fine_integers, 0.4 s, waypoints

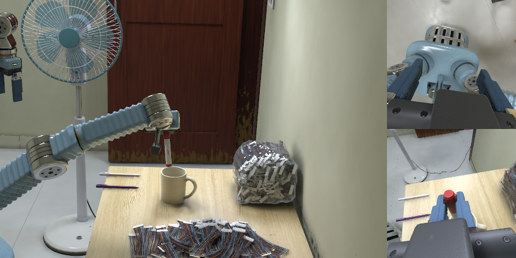R 543 -514 932, 66 51 -55, 66 -74 11, 19. L 312 -22 967, 0 0 -100, 0 -100 0, 94. Camera -615 -1696 1571, 69 63 -36, 69 -72 4
54346,-51429,93227,-23730,-9764,-13361,1878,31201,-2204,96680,-31408,-6,21,9400

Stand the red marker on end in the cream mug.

55472,-51937,92879,-23157,-9141,-13901,18,31204,-2170,96680,-31414,-7,11,9400
